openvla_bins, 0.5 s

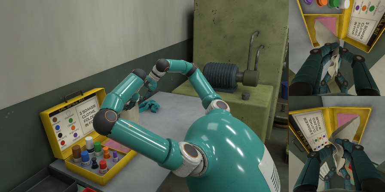R -37 14 1267, -56 74 37, 73 66 -20, 0, tips 0 -7 145, 12 3 147, -12 2 146. L -101 51 1178, -32 58 75, -72 -66 20, 0, tips 0 6 146, 12 -3 147, -12 -4 147. Base. Camera 1643, -6 -93 -37

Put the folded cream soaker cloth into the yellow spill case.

110 159 154 118 131 119 1 128 128 128 128 128 128 128 128 128 110 159 154 118 130 118 0 128 128 128 128 128 128 128 128 128 128 128 128
